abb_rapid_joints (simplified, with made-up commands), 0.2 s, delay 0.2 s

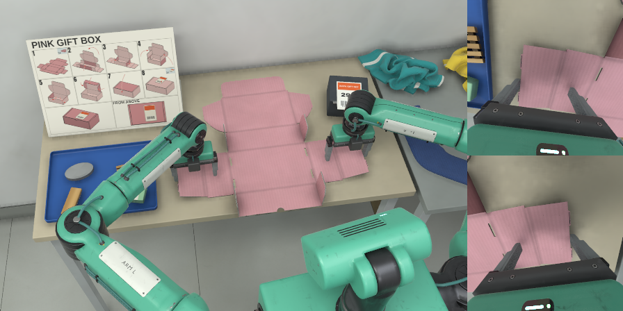R joints 89 47 -91 101 -91 88 -120, 593 -238 28, 0 1 -100, -10 -100 -1, 102. L joints 90 40 -92 93 90 -88 48, 634 207 28, 0 -1 -100, -8 -100 1, 101. Torso joints 472. Base. Camera -208 282 1286, 57 -13 -81, -24 -97 -1
T_ROB_R: MoveAbsJ [89.2,46.9,-90.8,101.4,-90.6,88.2,-119.9], v10, fine, tool0;
T_ROB_R: g_MoveTo 102.1;
T_ROB_L: MoveAbsJ [89.8,39.9,-91.5,92.7,89.8,-87.8,48.0], v10, fine, tool0;
T_ROB_L: g_MoveTo 101.4;
Set_torso [471.7];
Set_base [0.0,0.0,0.0];

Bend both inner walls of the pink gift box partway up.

T_ROB_R: MoveAbsJ [92.7,41.3,-90.8,99.7,-89.6,94.3,-116.2], v150, fine, tool0;
T_ROB_R: g_MoveTo 100.3;
T_ROB_L: MoveAbsJ [93.1,35.1,-91.5,92.2,90.0,-93.2,52.0], v150, fine, tool0;
T_ROB_L: g_MoveTo 99.6;
Set_base [0.1,0.1,0.0];
